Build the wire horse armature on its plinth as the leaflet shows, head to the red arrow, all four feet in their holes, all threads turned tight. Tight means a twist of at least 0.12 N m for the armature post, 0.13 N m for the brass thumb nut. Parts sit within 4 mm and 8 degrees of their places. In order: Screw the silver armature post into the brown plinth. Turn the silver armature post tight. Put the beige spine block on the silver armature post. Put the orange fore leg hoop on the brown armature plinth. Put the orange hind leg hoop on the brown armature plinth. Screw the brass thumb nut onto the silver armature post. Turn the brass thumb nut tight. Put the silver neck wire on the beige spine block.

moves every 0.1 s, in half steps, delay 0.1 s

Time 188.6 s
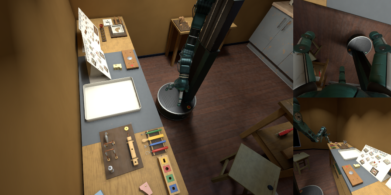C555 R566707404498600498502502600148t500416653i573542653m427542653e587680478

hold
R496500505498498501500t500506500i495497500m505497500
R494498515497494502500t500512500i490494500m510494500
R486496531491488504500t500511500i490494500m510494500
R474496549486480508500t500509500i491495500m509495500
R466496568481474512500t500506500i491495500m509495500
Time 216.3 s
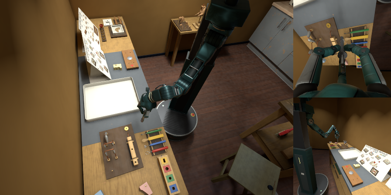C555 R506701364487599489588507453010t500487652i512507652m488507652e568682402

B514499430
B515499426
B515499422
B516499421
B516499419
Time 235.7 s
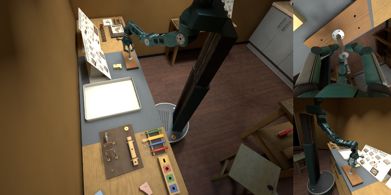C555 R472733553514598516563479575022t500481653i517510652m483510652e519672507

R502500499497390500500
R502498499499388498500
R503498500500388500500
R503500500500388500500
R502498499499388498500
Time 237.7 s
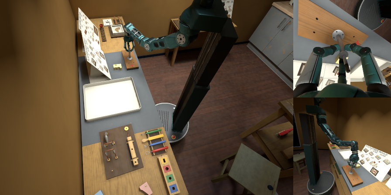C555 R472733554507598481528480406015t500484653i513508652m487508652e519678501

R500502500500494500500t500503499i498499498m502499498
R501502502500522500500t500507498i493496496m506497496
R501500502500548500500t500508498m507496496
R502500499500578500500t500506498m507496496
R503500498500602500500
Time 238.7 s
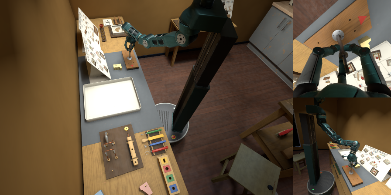C555 R472733554485598487428480433012t500485652i512507652m488507652e515672503

R502500496498610501500i490495495
R499498496499612498500i491496495
R499498496499612498500
R499498496500612500500i491496495
R499498496501612502500i491496496m510495495
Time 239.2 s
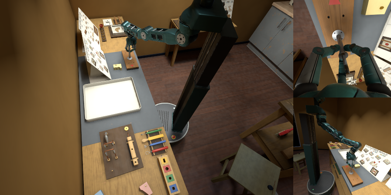C555 R472733553482598506407481530011t500485652i512507651m488507652e511660509

R498498497501610502500i490496496
R498498497500610500500i490496496
R496500498498612501500i490496495
R496500498500612503500i490496495
R496500498501612502500i490497495
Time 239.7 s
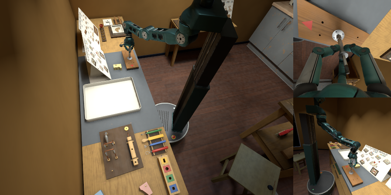C555 R472733553499598520491480598011t500485652i512507652m488507652e514660511

R497500500501612502500i490497495
R496500501501612502500i490497495
R496500501501612502500i490497495
R498500501501610502500i489497495
R498500501501610502500i489497495
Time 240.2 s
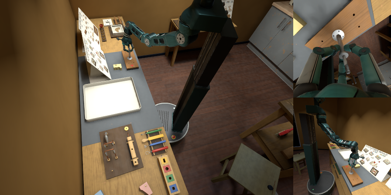C555 R472733553517598511581479554011t500486652i512507652m488507652e519672507

R498500501502612499500i489497495
R500500503502608499500i489497495m510495495
R500500503503588500500i489497495m510495495
R498500501503564500500t500506497i491498496m508496496
R500498500503534500500t500502499i497499499m503499499
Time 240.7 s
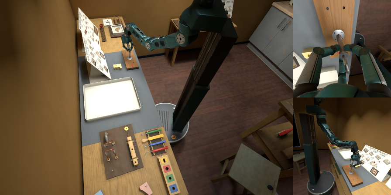C555 R472733553519598493594479472011t500486652i512507652m488507652e521678503

Rt500499500i501500500m499500500
Rt500499500m499501500
R500500500500500497500t500498500i501501500m498501500
Rt500497500i501501500m498501500
R500500500502500499500t500498500
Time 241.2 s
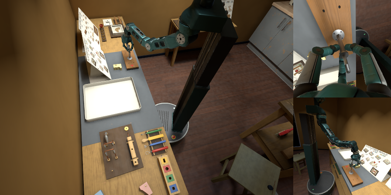C555 R472733553519598491588479458016t500484652i515508653m487508652e521679503

Ri501501499
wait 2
Ri501500500m498501500
hold
Rt500499501
R500500500500496500500
R500500500500476500500t500499500i501500501
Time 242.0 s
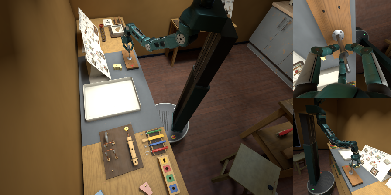C555 R472733553519598492588479458020t500482652i516509652m484509652e521679502

R500498500500452500500
R500498497500422500500
R500500497497400500500
R500502497497392500500
R502500499498390501500
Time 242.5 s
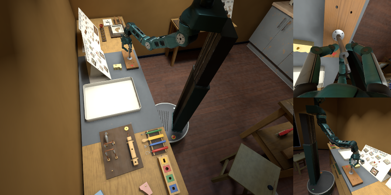C555 R472733553521598501598479502022t500481652i517510653m484509652e521676504

R503500498498388501500
R502498499500388500500
R502498499500390500500
R502500499497390500500
R502500499499388498500
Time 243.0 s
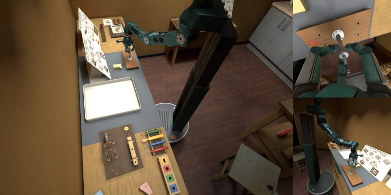C555 R472733553508598519536479591022t500481652i517510653m484509652e517668509

R502498499499388498500
R503498500499390498500
R503498500498390501500
R502500499498388501500
R500500500500388500500
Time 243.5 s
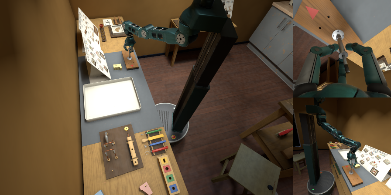C555 R472733553488598516438480576022t500481652i517510653m484509652e512658511

R500500500500390497500
R501500502500388497500
R498500501500388500500
R498500501500390500500
R498500501500388500500
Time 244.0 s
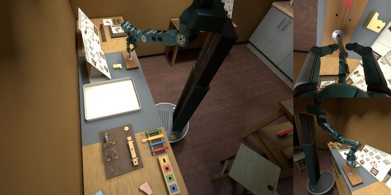C555 R472733553481598498402481493022t500481652i517510653m484509652e513666506

R498500501500388500500
R498502501500388500500
R497502500500388500500t500502500i497498500m502499500
R498500501500390500500t500504500i495497500m504498500
R498498501500394500500t500504500
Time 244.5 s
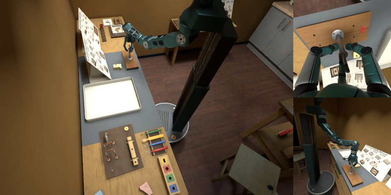C555 R472733553494598481469480407021t500481652i516510653m484509652e517675502

R500500500500412500500t500504500i495497500m504497500
R500500500501438502500t500499500i499499499m504497500
R499502498501468502500t500501500i498499499m501500500
R499502498500494500500t500504498i494496496m505497497
R500500500500522500500t500508497i490494495m508495495
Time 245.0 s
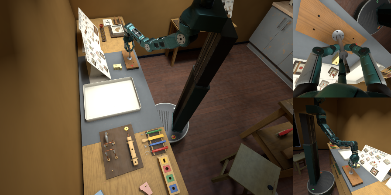C555 R472733554508598482536480409014t500483653i513508653m488507653e520679501

R503500500498548501500t500507497
R503500500500578500500m507496496
R503500500500600500500i492495496
R503500498500610500500i491495496
R503500498502612499500t500507497i490494495m509495495
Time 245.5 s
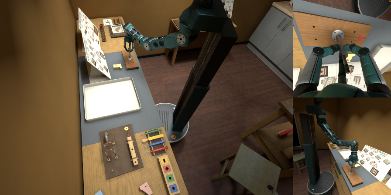C555 R472733554497598480483480404012t500485652i512507653m488507652e518676501

R503500498502612499500t500508496i489493494m510494494
R502500496500612500500t500509496
R502500496500612500500
R500500497499612498500m510494494
R499500496499612498500
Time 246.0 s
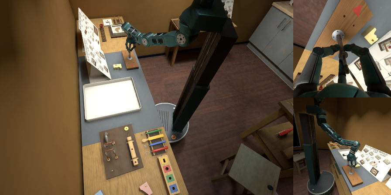C555 R472734553482598492411480459011t500485652i512507652m488507652e514668505

R499500496500610500500
R499498496500610500500
R499498496500610500500
R498500497501612502500
R498500497501612502500
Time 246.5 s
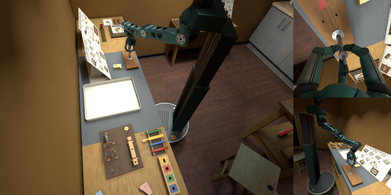C555 R472734553486598514427480566011t500485652i511507652m488507652e511656511

R498498497500612503500
R497500500498612501500
R497500500500612500500t500508496i490493494m511493493
R497500500501612502500
R497500500501612502500
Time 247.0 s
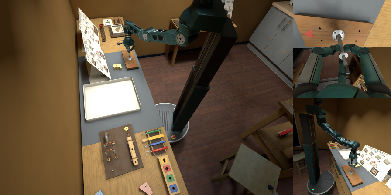C555 R472734553506598519522480595011t500486652i512507653m488507652e516665510

R497500500501612502500
R497500502503612500500
R498500501503612500500i489493494m510493494
R498500501503612500500
R498498501503608500500
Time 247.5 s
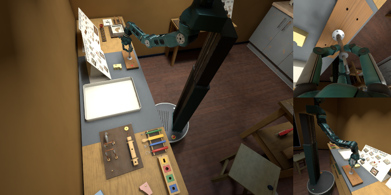C555 R472734553520598504594479526011t500485652i512507653m489507652e520675506

R498498501503588500500
R498500501504562499500t500506497i492495496m507495496
R498498501504534499500t500502499i497498499m503498499
R499498498503512500500t500499500i501500500m499500500
Rt500499500i501501500m499501500
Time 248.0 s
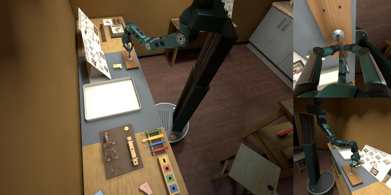C555 R472734553519598491589479459012t500485652i512507653m488507652e521678503

Rt500498500i501501500m498501500
Rt500498500i501501499m497501500
Rt500497500i501501499
Rt500499500
hold
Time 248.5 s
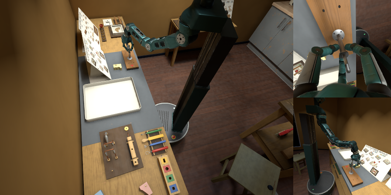C555 R472734553518598491588480458019t500481652i515509653m486508652e521679502

hold
R500500500500476500500t500499500i502501500m498501500
R500500500500448500500
R500498500500422500500m498501500
R500498497500404500500t500499500
R500500497499396498500m499501500
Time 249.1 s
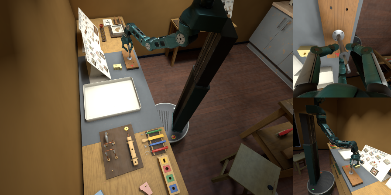C555 R472734553520598499598479492022t500481652i517510653m484509652e521678504

R502500499499394498500
R502500499498394501500
R502500499498392501500
R502500499497392500500
R502498499499394498500
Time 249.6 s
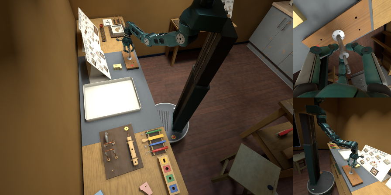C555 R472734553513598517559479578024t500480652i517510653m483510652e519671508

R502498499500394500500
R504500499498394501500
R503498500499394498500
R502498499499394498500
R500498500500394500500
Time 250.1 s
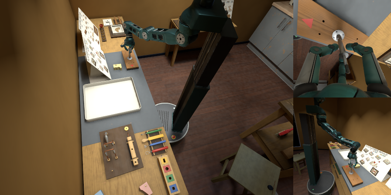C555 R472734553493598519464480591024t500480652i517510653m483510652e513659511

R501500502500392500500
R503500500499392498500
R500500500499394498500
R498500501500394500500
R498500501500398500500t500502500i497498500m502499500
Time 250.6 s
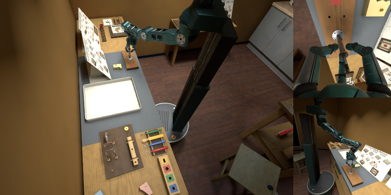C555 R472734553481598503403480517024t500480652i517510653m483510652e512661508

R500500500502416499500t500504500i495497500m504498500
R500500500502440499500t500504500
R500502500500468500500t500504500i495497500m504498500
Rt500504500i495497500m504498500
Rt500499500i495497500m504498500
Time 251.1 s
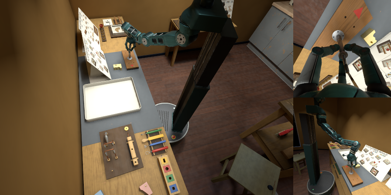C555 R472734553483598490414481453015t500484652i513507653m486508652e514669505

R500502500500506500500t500504498i493496496m506497497
R499502498500524500500t500513493i483490488m516491489
R499502498500548500500t500521488i474485479m525485481
R500500497500578500500t500522487i473484478m527484479
R500498497500600500500
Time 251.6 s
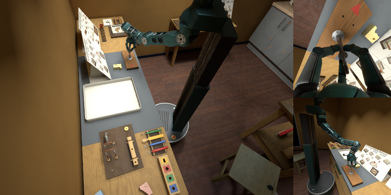C555 R472734553482598494407481469010t500486651i510506652m488507652e513667505

R500498497500608500500m526485480
R500498497500610500500
R500498497500610500500
R499498498500610500500
R499498498500610500500
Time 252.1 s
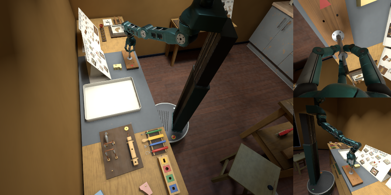C555 R472734553485598513424480562010t500486651i510506652m488507652e511656511

R499498498500610500500
R499498498498610501500
R499498498497610502500
R500498500492610503500
R500498500489610506500
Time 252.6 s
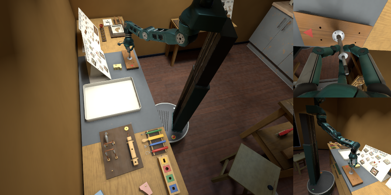C555 R472734553504598518516482597010t500486651i510506652m488507652e516663511

R500498500488612511500
R502498499491610514500
R502498499495610514500
R500498497500612513500
R500498497502610509500
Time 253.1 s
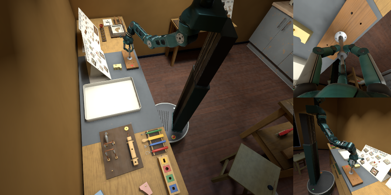C555 R472734554506600501594494534009t500486651i510506652m489507651e526678506

R499498496502606506500
R498498497504588505500i474484480m524485482
R496498498504564502500t500517491i480488486m519488487
R496498498503536500500t500506497i492495496m507496496
Rt500499500i500500499m499500500
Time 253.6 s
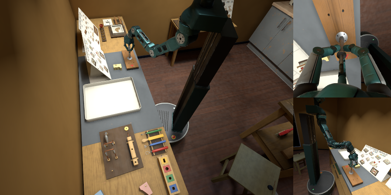C555 R472734553501600499587499451009t500486651i510506652m489506651e529689496

R497498500t500498500i500500499
Rt500498500i500500499m499501500
Rt500497500i500500499m498501500
Rt500494500i504503499m495503500
Rt500492500i509505499m492505500
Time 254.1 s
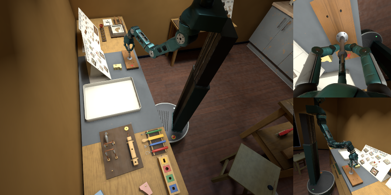C555 R472734553500600499584499446016t500483652i514508652m487508651e529690496

Rt500494501i510506500m492504501
Rt500496501i506503501
hold
hold
hold
R502486499t500497500i502501500m497502500
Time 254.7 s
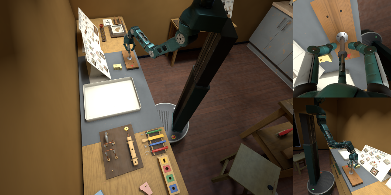C555 R472734553501600500584499446035t500475653i523513652m479512652e529690496

R500470500t500491500i507504500m492505500
R498448501t500487500i511506500m488507500
R499430498501498502500
R492426489505488504500
R481432474510474507500
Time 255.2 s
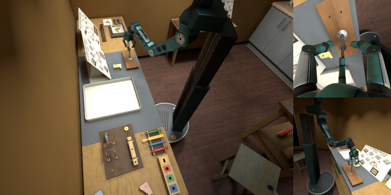C555 R472723553500600500585500447057t500463653i532518653m468518652e528688497

R472452449520450513500
R468474424526428518500
R471490404532416519500
R479500396537412520500
R488506391542412519500
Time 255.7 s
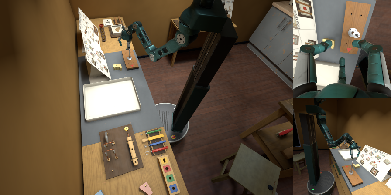C555 R464712538482597517598518499062t500461653i534520653m466520652e531695488

R494510389544414515500
R497512390545416514500
R498514391547418512500
R501516392550418510500
R503516390552420509500
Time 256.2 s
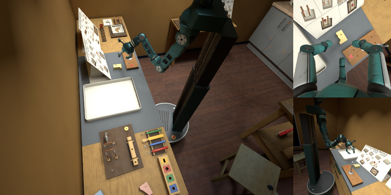C555 R462713508449581529563512577062t500461653i534520653m466520652e544706471

R506516391552422509500
R507516392554424509500
R508516394554426509500
R508516394556428508500
R511516394556430508500
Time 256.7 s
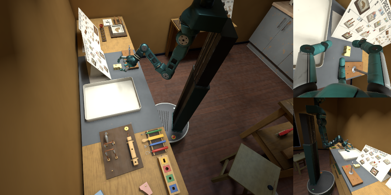C555 R462717478424562519497467594062t500461653i534520653m466520652e556710458

R511516394556432508500
R512516396557434510500
R512516399557434510500
R513514400556436508500
R512514403554440509500
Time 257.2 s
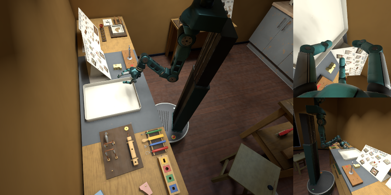C555 R465721448413550497454423544062t500461653i534520653m466520652e564711453

R512514403554440509500
R512514403554440509500
R512514403553438510500
R514514402554438512500
R516514398557438512500
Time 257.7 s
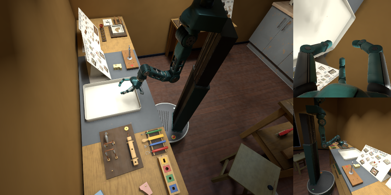C555 R469725420418550473457414472062t500461653i534520653m466520652e563711452

R516514395557436512500
R518514397557434512500
R518514397556434511500
R519514396556432511500
R520514397556430511500
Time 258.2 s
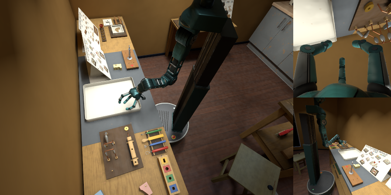C555 R474729391434561457503444417062t500461653i534520653m466520652e556710443

R520514397554428512500
R522516396553426510500
R525516396552426509500
R525514396552424509500
R526514395548422507500
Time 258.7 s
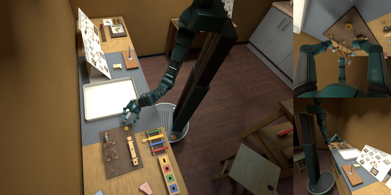C555 R480734362458580456565492424062t500461653i534520653m466520652e550706427

R528514394546420505500
R529514398544420502500
R530514403542422499500
R528514411536430498500
R525512424528440497500
